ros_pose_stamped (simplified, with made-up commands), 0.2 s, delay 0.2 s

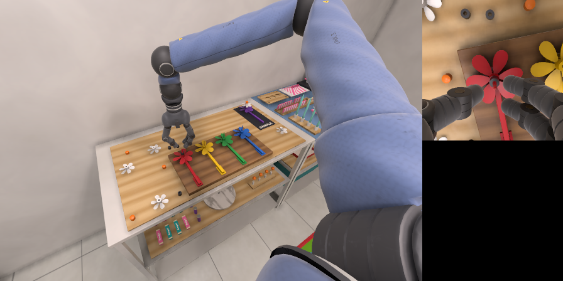R 711 -191 129, 0 0 -100, -21 -98 0, 21, tips 0 -22 176, 15 21 178, -15 22 178. Base. Head -28 41. Camera 131 -45 658, 66 -35 -66, -47 -89 0
pose: {position: {x: 0.7112, y: -0.1911, z: 0.1287}, orientation: {x: 0.994, y: -0.106, z: 0.001, w: 0.002}}
gripper: {position: 0.0211}
thumb: {thumb_x: 0.0000, thumb_y: -0.0221, thumb_z: 0.1763}
index: {index_x: 0.0152, index_y: 0.0215, index_z: 0.1778}
middle: {middle_x: -0.0152, middle_y: 0.0216, middle_z: 0.1779}
base: {forward: 0.0000, left: 0.0000, turn_left: 0.000}
head: {pan: -0.484, tilt: 0.718}

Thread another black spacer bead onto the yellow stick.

pose: {position: {x: 0.7023, y: -0.1867, z: 0.1309}, orientation: {x: 0.990, y: -0.140, z: 0.000, w: 0.002}}
gripper: {position: 0.0208}
thumb: {thumb_x: 0.0000, thumb_y: -0.0222, thumb_z: 0.1763}
index: {index_x: 0.0152, index_y: 0.0212, index_z: 0.1778}
middle: {middle_x: -0.0152, middle_y: 0.0213, middle_z: 0.1780}
